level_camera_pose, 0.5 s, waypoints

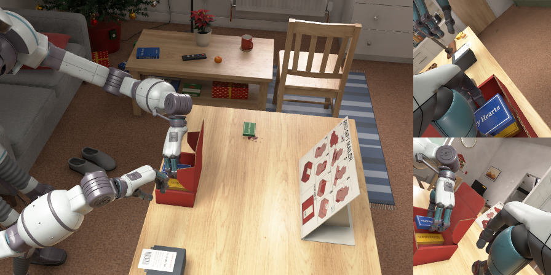R -154 1169 1103, 34 91 25, 71 -42 56, 24, tips 22 36 153, 30 80 154, 6 81 154. L -99 1290 1342, 12 99 -4, 14 2 99, 53, tips 21 -16 153, 30 -90 154, 6 -90 155. Base. Camera 2161, 1 64 76, 100 -2 0
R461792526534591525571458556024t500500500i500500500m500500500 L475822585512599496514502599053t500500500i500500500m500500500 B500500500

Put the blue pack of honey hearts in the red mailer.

R461792526534591526571458556024m501500500 L480837584513599495514503599038t499488499i500506499m500504499
